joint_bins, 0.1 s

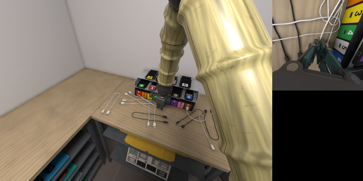R joints 138 -13 -1 113 25 -10 105, 735 -162 46, 26 -6 -96, 84 -48 26, 7. Torso joints 587. Base. Head 1 38. Camera 136 1 649, 79 1 -61, 2 -100 0

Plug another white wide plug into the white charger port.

128 128 131 139 124 160 124 0 128 128 128 128 128 128
